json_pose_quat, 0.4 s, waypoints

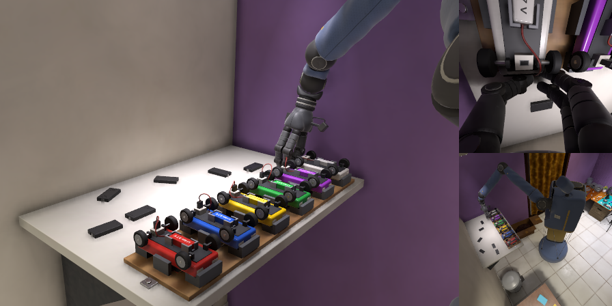R 135 -1025 831, 24 12 -96, 62 74 25, 8, tips 0 -15 177, 15 17 178, -15 14 178. Base. Camera 356 109 1231, -4 -95 -31, -100 3 3
{"arm": {"position": [0.135, -1.025, 0.831], "rotation": [0.090, 0.346, 0.928, 0.100], "gripper": 0.008, "thumb": [0.000, -0.015, 0.177], "index": [0.015, 0.017, 0.178], "middle": [-0.015, 0.014, 0.178]}, "base": [0.000, 0.000, 0.000]}

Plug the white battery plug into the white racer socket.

{"arm": {"position": [0.135, -1.024, 0.837], "gripper": 0.000, "thumb": [0.000, -0.009, 0.175], "index": [0.015, 0.013, 0.178], "middle": [-0.015, 0.008, 0.177]}}
